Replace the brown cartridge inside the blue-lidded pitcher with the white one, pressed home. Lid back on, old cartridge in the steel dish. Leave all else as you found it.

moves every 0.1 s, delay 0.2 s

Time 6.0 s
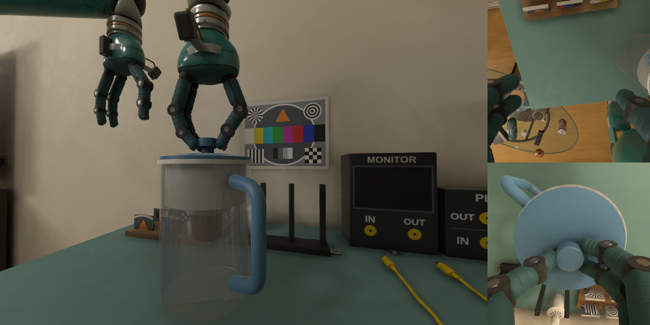C499 R486492319500600500401500512019t500481645i512518647m488516647e544437272 L441477342500600499589499455097t500558646i512443646m488443646e387447300

R519476496e514484493 L501502497492492497500
R535478493500501500500e532482491 L502502497491490496500
R546486490t500521491i500482493m500484493e545487491 L503502497491488495500
R550493489499501500500t500524489i500480492m500482492e549492490 L503503496490488495500
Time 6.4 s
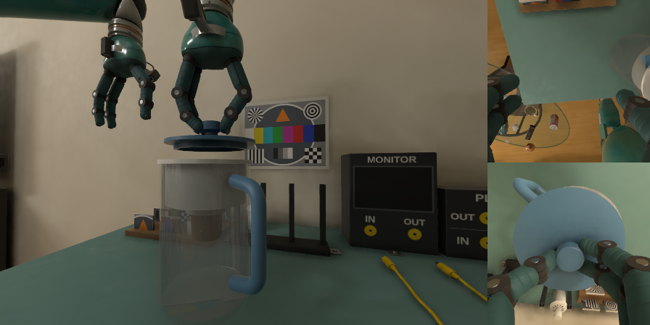C499 R489485318500600500401500512018t500482645i512517647m488515647e547434270 L442478342503600493592494462097t500558646i512443646m488443646e387447301

R550500490499502500500t500526487i500478491m500480491e548496488 L502503496489488495500
R549508490e547500487 L502503496489488495500
R542522491500502499500t500524489i500480492m500482492 L502503496490488495500
R534534493t500519492i500483494m500485494 L502502496490488495500
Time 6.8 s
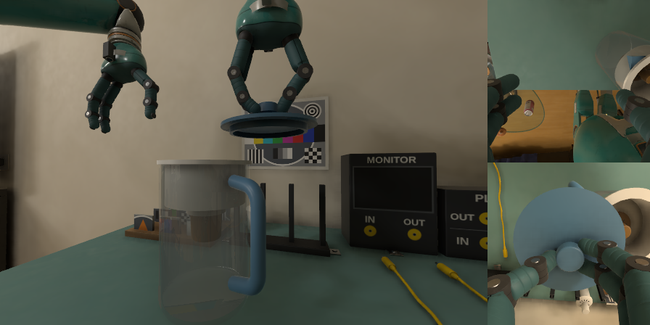C499 R510481314500600500401500515017t500482645i512517647m488515647e567429265 L443479340513597479597483481097t500558646i512443646m488443646e387447301

R524544495499502500500t500518492i500484494 L501504496490488495500
R516548497e519520502 L501504497490488495500
R512550498500501500500e514519503 L502503496489488495500
R511550498500501500500t500520491i500482493e513520503 L502503495489488495500
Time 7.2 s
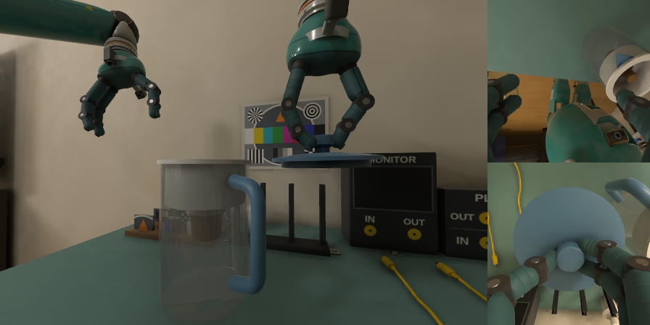C499 R525494310500600500401500517017t500482645i512517647m488515647e583435262 L444480338525591468597474502097t500558646i512443646m488443646e386449300

R512550497500502500500t500522490i500480492m500483492e510522505 L502503496490488495500
R512549497t500525488i500479491m500481491e509521504 L502503496490488496500
R510543498500501500500t500526488i500478491m500480491e507520504 L502503496489488496500
R508534499i500478490 L501503496490488495500
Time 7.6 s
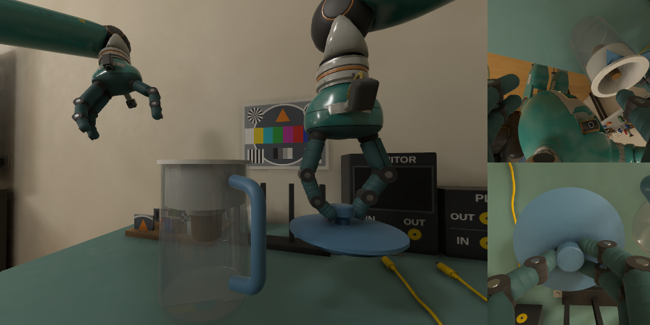C499 R531517309500600500402500519017t500482645i512517647m488515647e589444264 L445481336538583460592469524097t500558646i512443646m488443646e384451299

R504525499 L501503495491489495500
R502519499t500520491i500482493m500484493 L501504495491490496500
R501514500t500518492i500484494m500486494 L501503497493492497500
R500512500 L501501499496495498500
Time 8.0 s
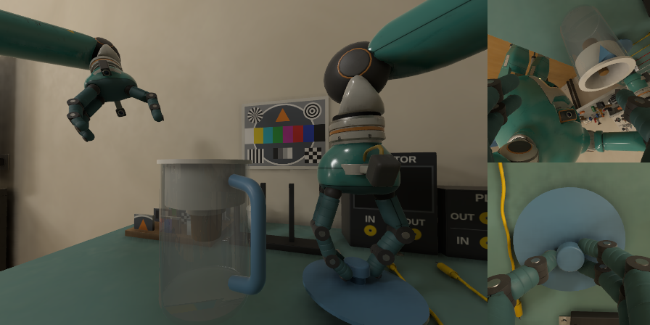C499 R534532308500600499402500520017t500482645i512517647m488515646e591452265 L446482334551574456584469545097t500558646i512443646m488443646e381454296

R500507500501501500500 L501500499498497499500
hold
Rt500520492i500483494m500485494
Rt500519492i500484494
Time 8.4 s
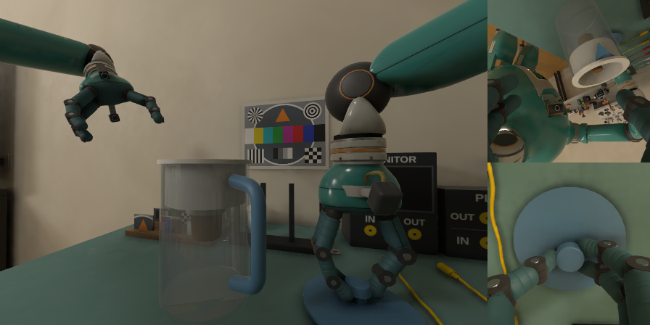C499 R534537308500600500402500521017t500482645i512517647m488515646e591455266 L447483333557569455578470554097t500558646i512443646m488443646e379456294

Rt500514495i500488496m500489496 L501500500
R500500500t500505499i500496499m500496499 L506500496498498499500
Rt500499500i500501500m500501500 L512501492495495497500
R500499500t500498500i500502500m500502500 L515501490492491496500
R500497500t500497500i500503500m500503500 L516501490491489496500e494502490
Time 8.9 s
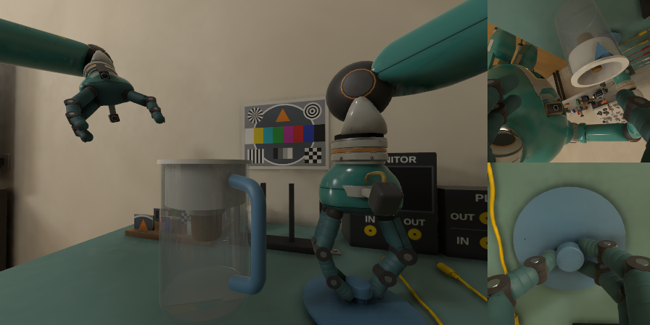C499 R534537308500600500402500521018t500481645i512517647m488515647e591455266 L448483332558568455577470556097t500558646i512443646m488443646e379456294

R500486500t500496500i500504500m500504500 L517501489490488495500e493503489
R498474501i500504500m500505500 L518502488489487495500
R491463503500499500500t500497500i500504500m500506500 L518503488489487495500
R483456504e487477499 L518508489489488495500
